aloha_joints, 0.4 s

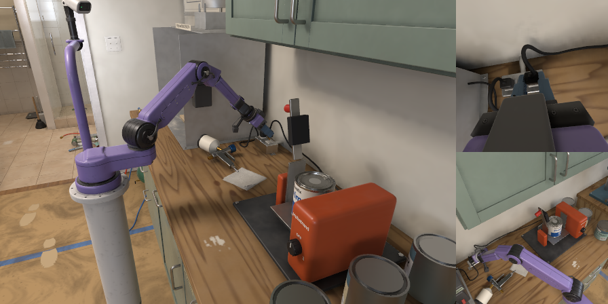R joints -1 -28 55 76 -69 21 89, 700 238 955, 70 1 -71, 1 -100 -1, 27. Camera 63 -869 1447, 34 84 -42, 93 -37 0
[-0.020, -0.494, 0.966, 1.318, -1.199, 0.374, 1.554, 0.29]

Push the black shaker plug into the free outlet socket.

[-0.014, -0.500, 0.984, 1.307, -1.218, 0.370, 1.572, 0.00]
